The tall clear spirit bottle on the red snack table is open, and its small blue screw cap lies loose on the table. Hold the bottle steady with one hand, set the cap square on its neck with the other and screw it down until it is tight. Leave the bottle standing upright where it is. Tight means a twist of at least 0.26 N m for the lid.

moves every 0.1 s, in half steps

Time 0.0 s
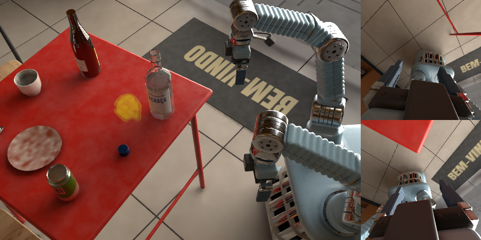C553 R537729466500600500495500600094e608707475 L543729365500600500495500600094e610710350

R503498501 L503498501
R503492501 L502492499
R503480501e499484498 L502480499e498484501
R500464500e499466498 L500464500e498466501
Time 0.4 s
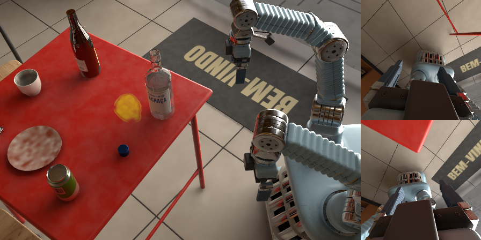C553 R537727466500600500495500600094e608706474 L543727365500600500495500600094e610709350

R500448500e497452499 L501448502e498452501
R502436499e492452495 L501436502e493452504
R503440501e495452496 L503440501e495452503
R503446501e498452497 L502446499e497452502
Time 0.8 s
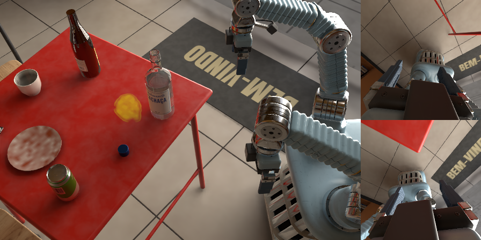C553 R537716466500600500495500600094e607697474 L543716365500600500495500600094e609700351

R501452502e499452498 L502452499e500452500
R500448500e496452498 L500448500e498452501
R502448499e497452499 L503448501e498452501
R503456501e504452502 L503454501e502452496
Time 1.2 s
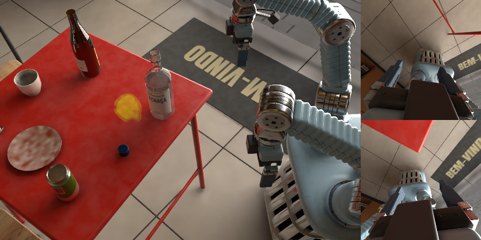C553 R537707466500600500495500600094e607688474 L543707365500600500495500600094e609691351

R503472501e509458507 L503470501e508460493
hold
hold
hold
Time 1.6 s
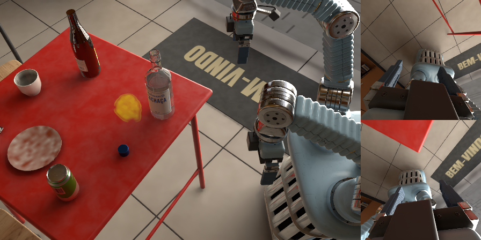C553 R537705466500600500495500600094e608682475 L543705365500600500495500600094e610686350

hold
hold
R489510481500500507466
R476526459499500514500
R459544434500500523500
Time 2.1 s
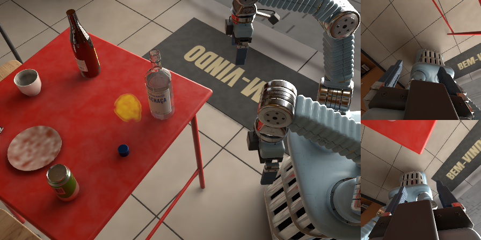C553 R535707463496600500495500600072e609682474 L543705365500600500495500600094e610686350

R451552420500502528500
R443556411499502531500
R439556408499502533500
R431552411499500533500
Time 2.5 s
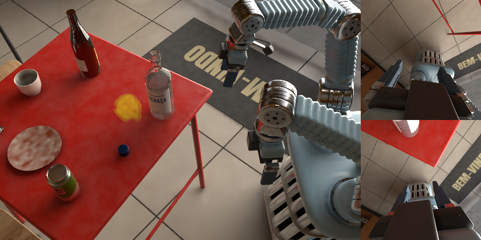C553 R525718447478598500496499600060e611682471 L543705365500600500495500600094e610686350

R423546413498500536500
R412538417499500538500e487508435
R403532422498502540500
R394522430499502542500
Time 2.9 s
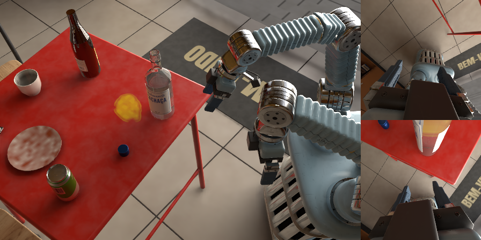C553 R509727431457590500497499600060e609683459 L543705365500600500495500600094e610686350

R388514436499502542500
R386506440499500542500
R383502444498500540500
R382500446498500543500
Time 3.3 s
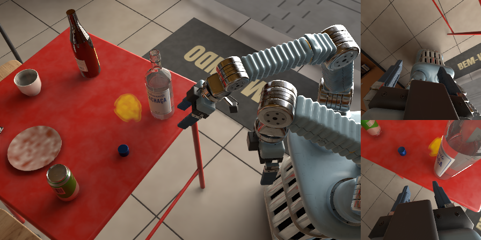C553 R488729420436577500499499600060e601688447 L543705365500600500495500600094e610686350

R381498445498502543500
R384498445498502543500
R385500447498500540500
R396516457500500535500
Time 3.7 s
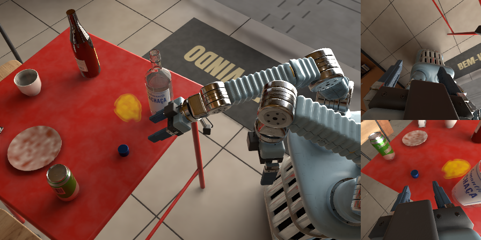C553 R466730409418558500500500600060e590698434 L543705365500600500495500600094e610686350

R411530467500500528500
R438538481
R461536493
R482522501
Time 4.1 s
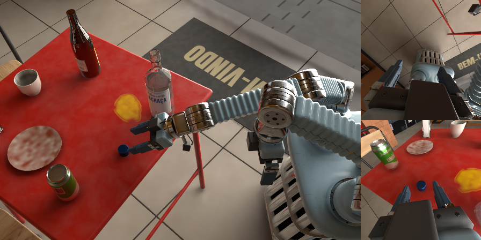C553 R453736404412548501501500600060e581709428 L543705365500600500495500600094e610686350

R492512502
hold
hold
hold
hold
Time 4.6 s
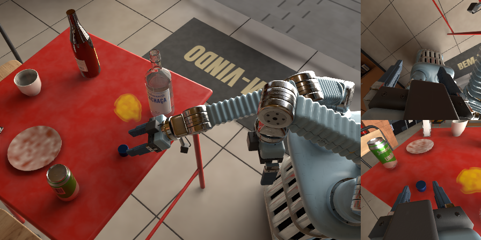C553 R451738404412547500500500600060e580710428 L543705365500600500495500600094e610686350

hold
hold
hold
R504494502
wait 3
R489508502498500501496
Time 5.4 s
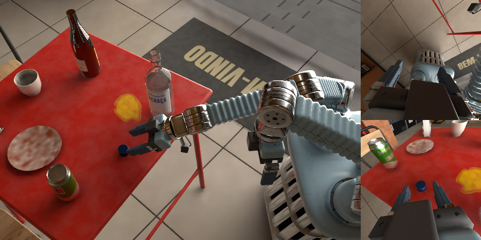C553 R452738405412547500500500600060e580709428 L543705365500600500495500600094e610686350

R477518500
R468526500
R468524498
R474522499
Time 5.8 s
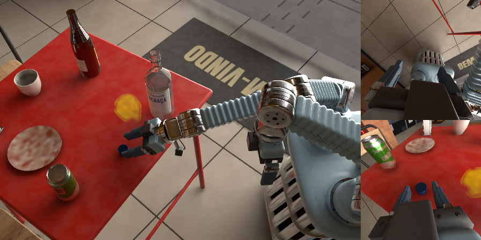C553 R446743404412547500500500600056e575714428 L543705365500600500495500600094e610686350

R479518501
R488508503
hold
hold
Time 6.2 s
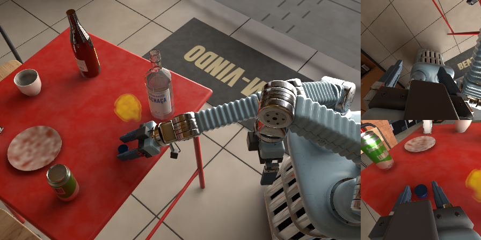C553 R443745404412547500500500600056e572718428 L543705365500600500495500600094e610686350

R503496501499500503460
R503496501499500503460
R503496501500500500460
R501496502500500500466
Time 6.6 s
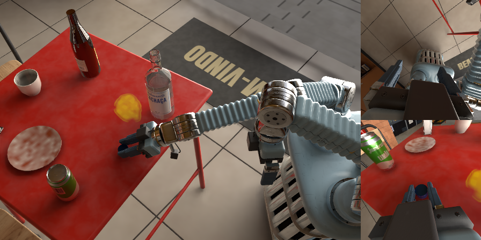C553 R443745404411546500500500600034e572717428 L543705365500600500495500600094e610686350

hold
hold
hold
R503468501 L492500514502504508500
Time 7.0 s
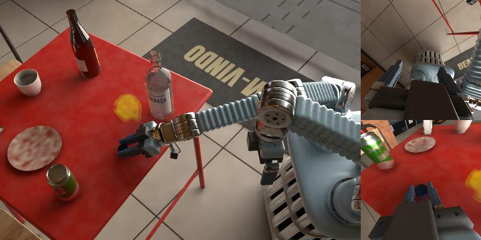C553 R443745404411546500500500600034e572717428 L543705365500600500495500600094e610686350

R504440502500498500500 L480504528506508518500
R513408511500494500500 L467508543509512527500
R526396520500488500500 L459510549512514532500
R541388529500482500500 L455510554514514536500
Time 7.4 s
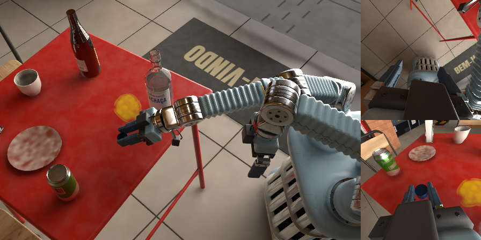C553 R446729406412546496495500600034e573713433 L536707373483598507504494600094e614685349

R548388534500476500500 L455508557515514538500
R553390538500474500500 L455508557516516539500
R555390537500474500500 L455508557516516539500
R555388537500474500500 L454508555516516539500
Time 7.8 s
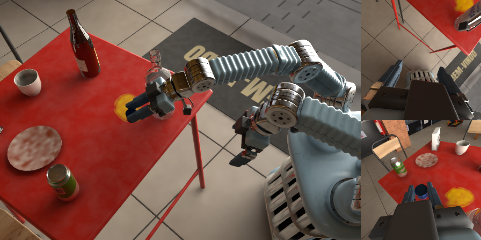C553 R456709413413546481479500598034e580699447 L527710383461590518516487598094e619684347

R555388537499474498500 L455506557515516538500
R556388539499474498500 L456506556515516538500
R557390538500474500500 L456504556515516538500
R562394542500472500500 L456504556516516539500
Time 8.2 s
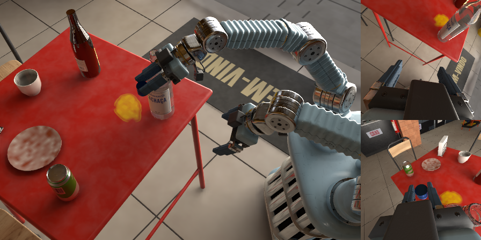C553 R466688420418546467463500593034e584693460 L518711393444577531529483594094e623684346

R565406548500468500500 L456504556516516539500
R560430562500468500500 L456506556516516539500
R548456574500472500500 L458504555515516538500
R521480578500482500500 L459504557515516538500
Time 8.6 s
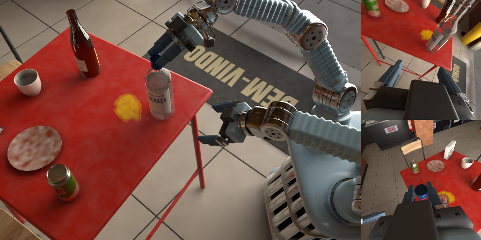C553 R476676432425546452446500584034e587691471 L509713404432558544543484589094e623684345

R495494575499490498500 L459502557516516539500
R482502564 L459504557516516539500
R481502551 L462502553515516538500
R490500531 L468502544512512532500
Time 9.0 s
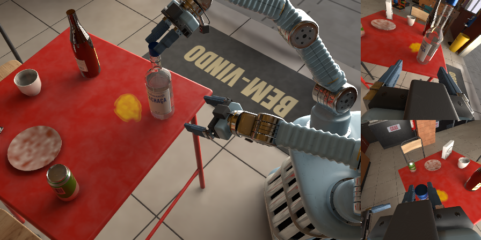C553 R473677443427547450444500583034e582694477 L502714414426536556556488582094e618685346

R496498514 L473502532511508526500
R501496502 L479508531508508521500
R501496502 L480504528507508519500
L475502533509510523500e397578417
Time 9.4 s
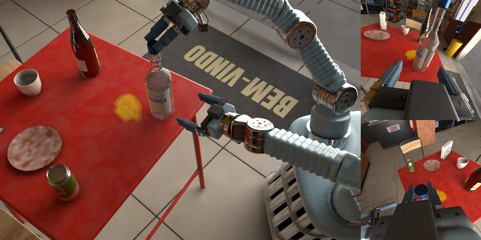C553 R472677444427547450444500583034e581694477 L497716420425523561562492578094e608690339

R501498502 L471494538513512530500e372612406
L458498548515514533500
L447500564516514535500
L448510565510510524500
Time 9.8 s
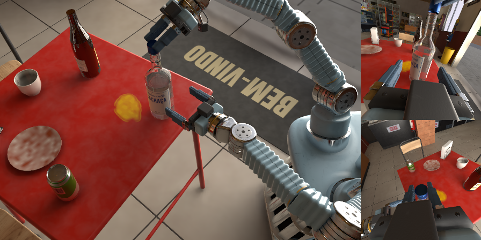C553 R472677444427547450444500583034e581695477 L488717430427503569569499573094e583712326

L459512552
L478506534
L491504519501500502500
hold
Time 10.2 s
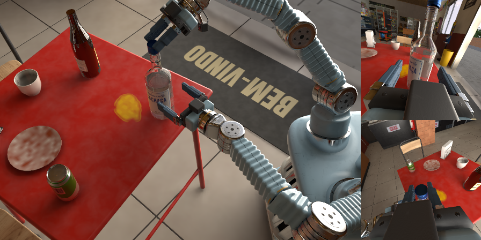C553 R472677444427547450444500583034e581695477 L483719435428500569569500572094e573720329

L502498503
hold
L501496502
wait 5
R503498498 L504496500
L504494500
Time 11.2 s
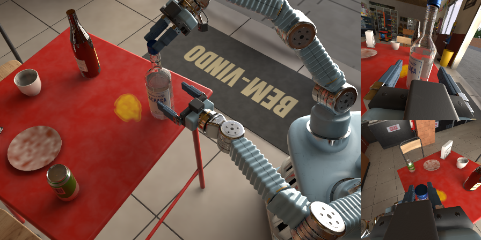C553 R472677444427547450444500583034e581695477 L484719435428500569569500572094e573720330

R503498498
hold
hold
R507494496501496502500 L485506518500502500500
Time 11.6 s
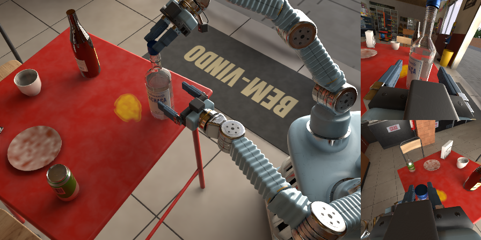C553 R472677444427547450444500583034e581694477 L484718435428500569569500572094e573720330

R513494495501492502500 L470512536
R511494496500492500500 L458514550
L457506549
L456502544
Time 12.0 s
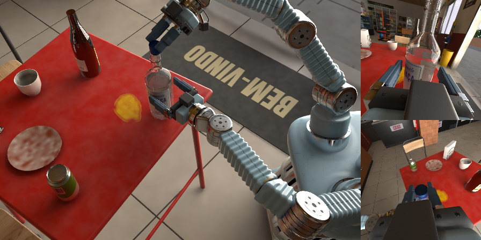C553 R474676443429547447440500580034e581695478 L475721444429500570570500571094e567723338

L464500537
L479498524
L492498510
hold
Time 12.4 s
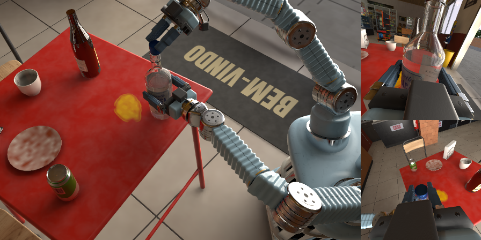C553 R474676443429547447440500580034e581695478 L471721448429500570570500571094e563723344

L502498499500500500460
L502496499500500500460
L502496499500500500460
L503496501500500500460
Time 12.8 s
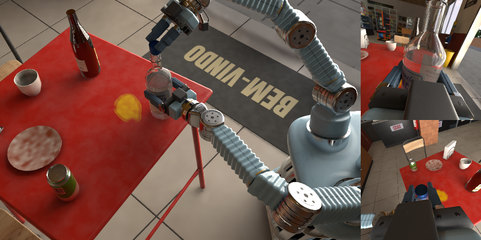C553 R474676443429547447440500580034e581695478 L471721448429500570570500571081e563723344

L503496501500500500490
L503496501500500500490
L503496501500500500490
hold
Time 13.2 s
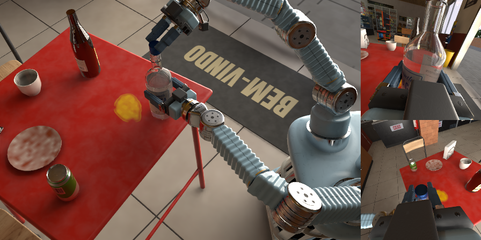C553 R474676443429547447440500580034e581695478 L471721448429500570570500571081e563723344

hold
hold
hold
R498502501
R497508502
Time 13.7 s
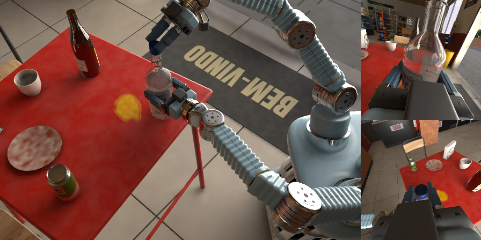C553 R474676443429547447440500580034e581695478 L471721448428500570570500572081e563723344

R497514502
R502512499
R504506500
hold
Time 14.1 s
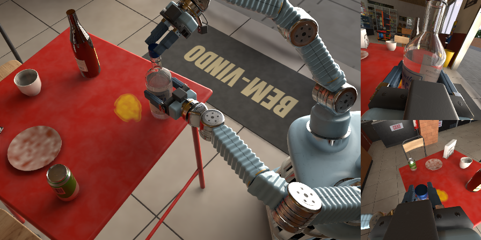C553 R473679443429547447440500580034e583694479 L471721448428500570570500572081e563723344

hold
R502498499
hold
hold
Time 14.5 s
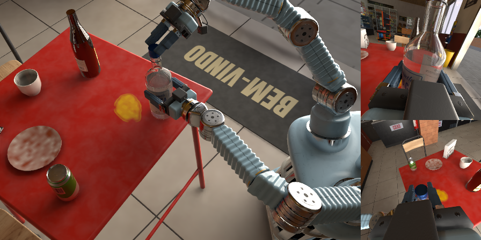C553 R473679443429547447440500580034e583694479 L471721448428500570570500572081e563723344

R503504501
R503512501
R503516501e513492499
R503514498500502500500e514492496
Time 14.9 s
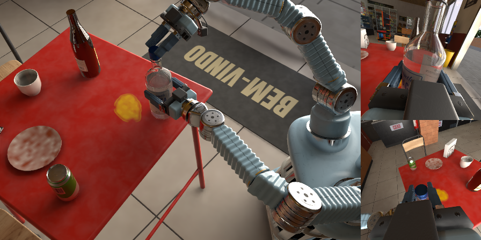C553 R473682444429547447440500580034e585692480 L471721448428500570570500572081e563723344

R502508499502512499500
R501502502502526499500 L502496499
R500500500502540499500
R501500502500550500500
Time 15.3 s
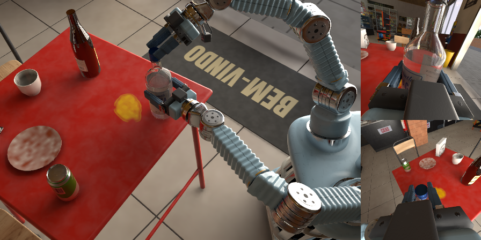C553 R473683444421547461456500590034e590689477 L471721448428500570570500572081e563724344

R501500502501554502500
R501500502502556499500
R500500500502558499500 L500496500500500500500
R500500500502558499500
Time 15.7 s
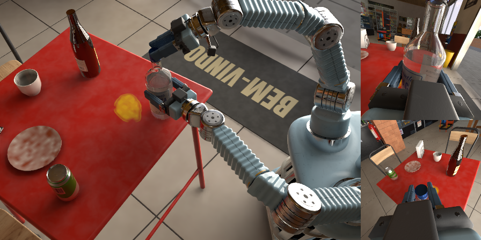C553 R473683444412547493492500600034e596687467 L471721448428500570570500572081e563724344

R501500502500558500500
R501500502500558500500 L501496502
R501500502500556500500
R503498501500552500500
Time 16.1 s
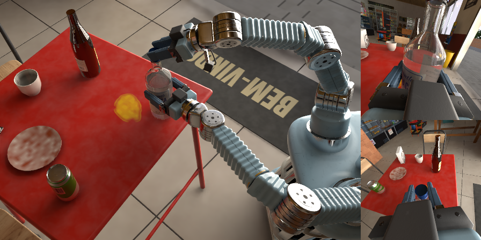C553 R473683445415547525528500596034e593691451 L471721448428500570570500572081e563724344

R503498501500542500500
R503498501500532500500
R503500498500518500500
hold
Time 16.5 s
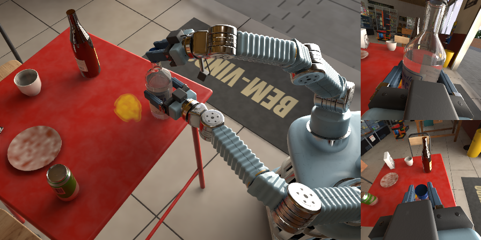C553 R473683445421546541546500589034e583699443 L471721448428500570570500572081e563724344

hold
R502500499
hold
R502500499500500500516
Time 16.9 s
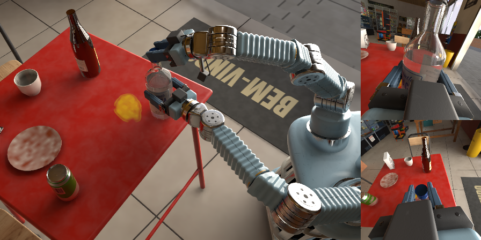C553 R473683445421546541546500589034e583699443 L471721448428500570570500572081e563724344

hold
hold
hold
R501496502500492500500
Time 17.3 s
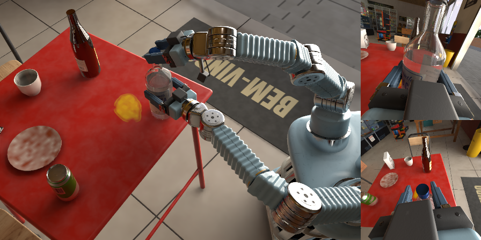C553 R473683445421546541546500589050e583699443 L471721448429500570570500571081e563723344

R501496502502478503500
R501496502502458508500
R500500500502442511500
R498502497502430511500
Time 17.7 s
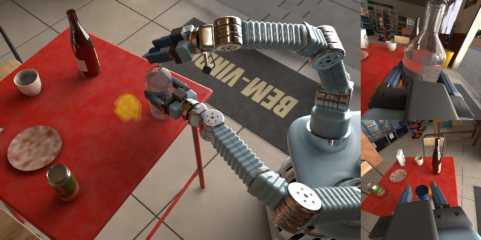C553 R472683445411542518519500598050e595690451 L471721448429500570570500571081e563723344

R497504495501426513500
R499502494499424514500
R500500493496426514500
R503494494496426514500
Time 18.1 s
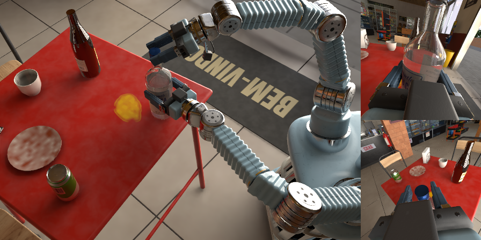C553 R471685443410535474472500596050e600685474 L471721448428500570570500572081e563723344

R505494492495428515500
R507492491494428513500
R506494490491426512500
R506492490488424512500
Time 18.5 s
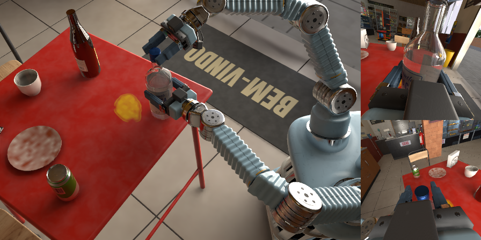C553 R471685441429527435432500574050e591691489 L471721448428501570570500572081e564723344

R506494494488426512500
R507494496489436509500
R508498498490450506500
R506498499493466504460
